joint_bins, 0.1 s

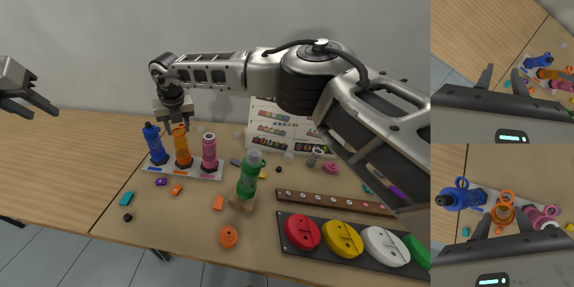R joints 104 -7 -105 55 -81 75 47, 552 82 982, 25 6 -97, 25 -97 1, 51. L joints 114 74 -87 111 -96 91 46, 459 365 1112, 49 9 -87, 18 -98 0, 39. Torso joints 385. Base. Head -5 40. Camera 125 -8 1268, 76 -7 -64, -9 -100 0

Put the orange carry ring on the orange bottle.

127 128 128 128 128 127 128 94 128 128 128 128 128 128 128 90 128 128 128 128 128 128
